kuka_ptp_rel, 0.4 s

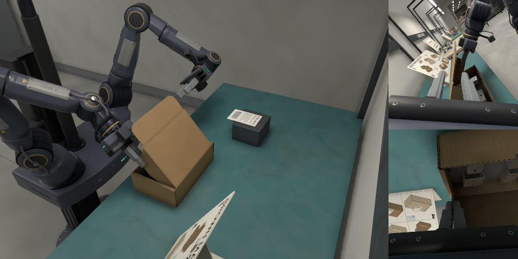R joints -52 5 -18 128 -80 38 91, 446 -108 130, 77 -1 -64, 3 100 2, 2. L joints -11 20 -37 99 70 102 15, 433 158 225, 5 -100 -7, -76 1 -65, 30. Torso joints 454. Base. Camera 919 -594 724, -41 69 -59, 87 49 -4

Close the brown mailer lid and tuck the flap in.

R: PTP_REL {A1 -0.01, A2 -0.02, A3 0.01, A4 -0.03, A5 0.06, A6 0.03, A7 -0.06}
R: GRIP(0.3)
L: PTP_REL {A1 -5.09, A2 -0.36, A3 0.55, A4 3.49, A5 2.06, A6 -5.46, A7 -0.38}
